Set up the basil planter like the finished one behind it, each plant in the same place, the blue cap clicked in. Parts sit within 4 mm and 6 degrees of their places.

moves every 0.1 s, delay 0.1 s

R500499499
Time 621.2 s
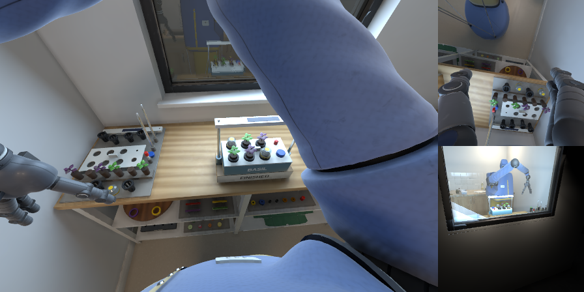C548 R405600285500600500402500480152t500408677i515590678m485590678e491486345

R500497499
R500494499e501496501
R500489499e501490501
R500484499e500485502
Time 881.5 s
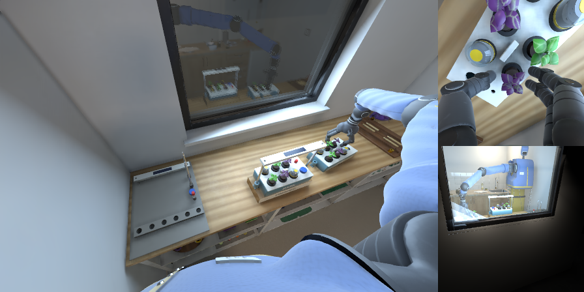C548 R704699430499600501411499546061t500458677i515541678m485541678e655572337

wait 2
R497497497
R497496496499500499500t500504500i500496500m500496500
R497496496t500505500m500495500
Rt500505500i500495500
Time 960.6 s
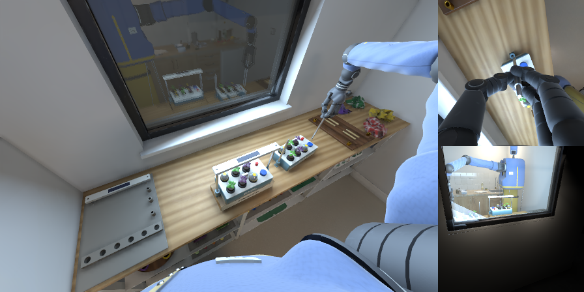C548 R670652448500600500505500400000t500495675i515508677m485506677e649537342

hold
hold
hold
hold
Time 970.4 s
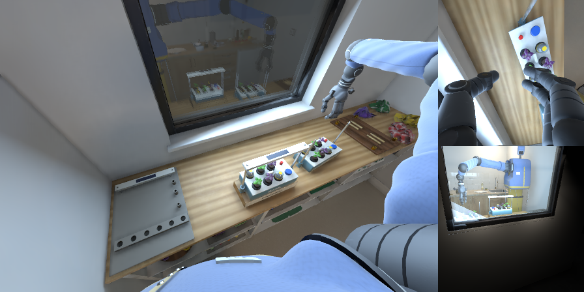C548 R671650449499600499505499400048t500464677i515535678m485534678e648539342

hold
hold
hold
hold
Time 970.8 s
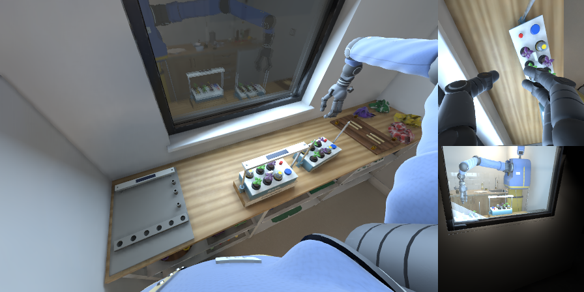C548 R671647449500600500505500400048t500464677i515535678m485534678e650539343

hold
R489499494
R477499490
R468500487500499500500
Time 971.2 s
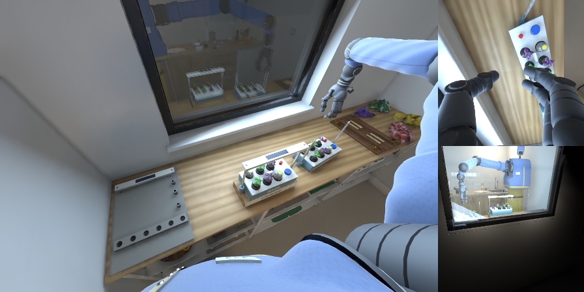C548 R667649448500600500505500400048t500464677i515535678m485534678e651538340

R462502486
R456505484500499500500
R451508482
R444509480500499501500e503504498
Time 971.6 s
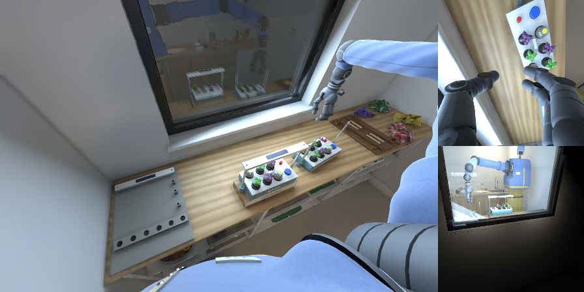C548 R651651443501600500506500400048t500464677i515535678m485534678e656539336

R440509479e501501499
R437508478500498501500
R437508478
R437509478499499501500
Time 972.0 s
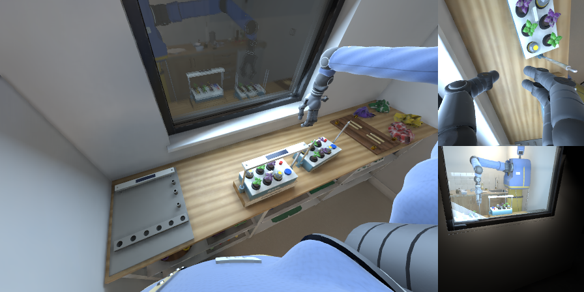C548 R625655434501600501508500400048t500464677i515535678m485534678e657539335

R438509478499499501500e489502512
R438509479500498501500
R437509479500498501500
R436509478
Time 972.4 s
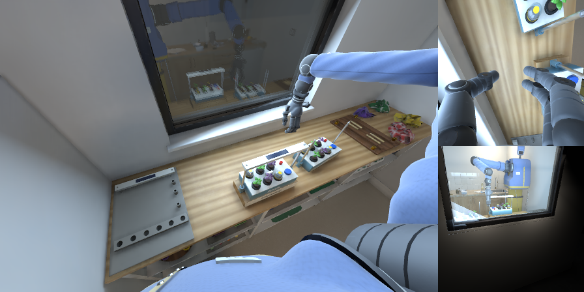C548 R599660426501600501510500401048t500464677i515535678m485534678e653540340

R438510478499498501500e481504519
R438510478e476502522
R438510478500498501500e475503522
R438510479500498501500e473507523
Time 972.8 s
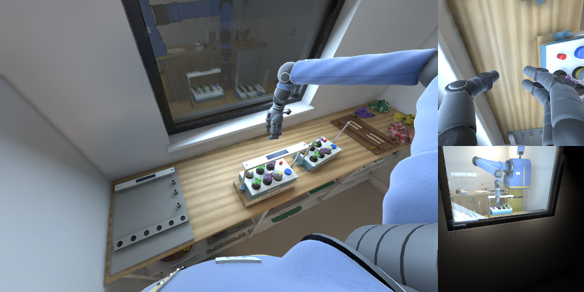C548 R572665417501600500512500401048t500464677i515535678m485534678e643541349

R439510478500498501500e469506524
R438511478500497501500
R438510479500497501500
R438510479499497501500
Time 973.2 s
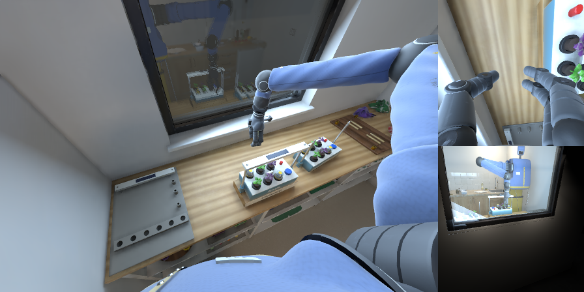C548 R545670409500600501516500401048t500464677i515535678m485534678e629543360

R439512479500497500500e458509525
R438512479500497500500e456508524
R438511478500497501500e454510522
R438510479500496501500e454511520
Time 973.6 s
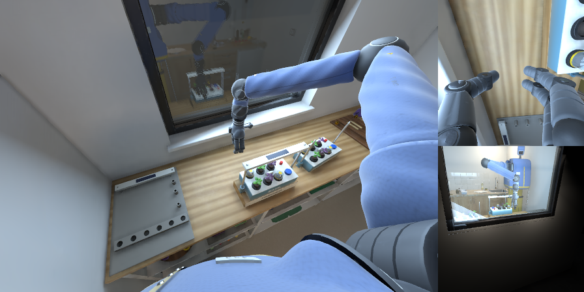C548 R519676400501600500521500402048t500464677i515535678m485534678e609546371

R439510479500496501500e449511519
R439511480500497500500
R438510480500497500500
R438512480500497501500
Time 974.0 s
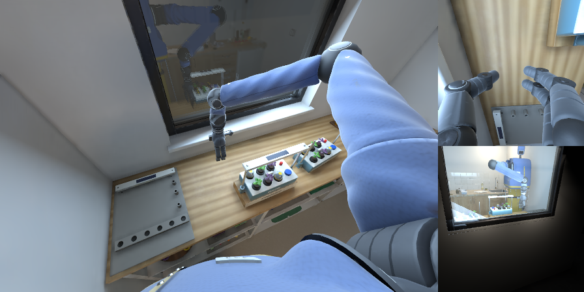C548 R493682392501600500526500403048t500464677i515535678m485534678e585553379

R437512482500497501500e445513510
R438512484
R437513484501498500500
R438513485
